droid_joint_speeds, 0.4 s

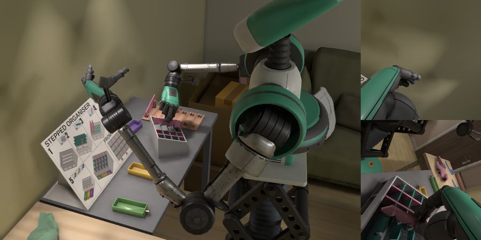R joints 20 55 -23 75 105 -85 -126, 424 -340 906, 29 23 -93, -41 91 10, 0, tips 14 40 124, 24 52 126, 7 54 125, -10 43 56, -22 42 51. L joints 29 24 -5 113 83 -53 71, 501 75 1333, -4 -98 17, -99 7 13, 96, tips 15 12 123, 21 -106 124, 4 -106 125, -13 -107 122, -28 -104 102. Torso joints 377. Base. Camera 41 1158 1920, 18 -82 -55, -98 -22 1

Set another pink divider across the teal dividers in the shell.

[-0.02, -0.03, 0.00, -0.05, 0.00, 0.02, -0.06, 1.00, 0.000, 0.000, 0.000, 0.000, 0.000, 0.000, 0.000, 0.000, 0.000, 0.000, 0.000, 0.000, 0.000, 0.000, 0.000, 0.00, 0.00, 0.00, 0.00, 0.00, 0.00, 0.00, 0.00, 0.000, 0.000, 0.000, 0.000, 0.000, 0.000, 0.000, 0.000, 0.000, 0.000, 0.000, 0.000, 0.000, 0.000, 0.000, 0.000, 0.000, 0.000, 0.000]
